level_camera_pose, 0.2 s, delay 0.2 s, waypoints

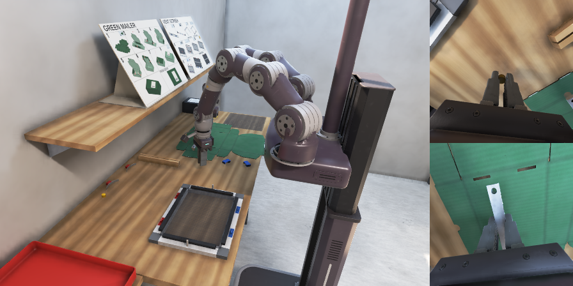R -12 623 1471, -1 100 1, 97 1 -26, 17. L -30 627 1095, 0 100 0, -41 1 91, 14. Base. Camera 681, 2 44 90, 100 -4 0
R497656618499600501597501474017 L492657524500600500459501591014 B500500500

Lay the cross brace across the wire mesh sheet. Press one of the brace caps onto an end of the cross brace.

R507652605499600500597501474000 L493652509500600499448501586000
